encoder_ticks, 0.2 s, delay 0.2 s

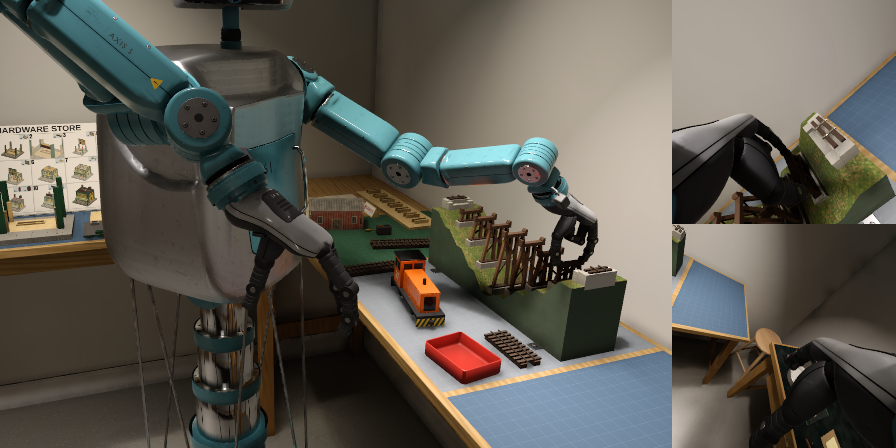R joints 11 132 -31 129 86 -17 41, 372 -429 307, 0 0 -100, 100 0 0, 96, tips 15 -12 123, 21 106 124, 4 106 125. L joints 60 7 -32 56 -2 -87 61, 656 231 175, 0 0 -100, -74 -67 0, 37, tips 15 -12 124, 15 -82 126, 6 -46 62. Torso joints 396. Base. Camera 626 -967 608, -34 88 -32, 93 37 2
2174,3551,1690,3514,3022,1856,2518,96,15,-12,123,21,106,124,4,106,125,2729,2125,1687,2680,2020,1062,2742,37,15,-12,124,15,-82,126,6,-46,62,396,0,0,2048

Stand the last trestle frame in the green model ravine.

2174,3551,1690,3514,3022,1856,2518,96,15,-12,123,21,106,124,4,106,125,2730,2123,1685,2675,2020,1065,2744,41,15,-9,124,15,-85,126,6,-46,62,396,0,0,2048
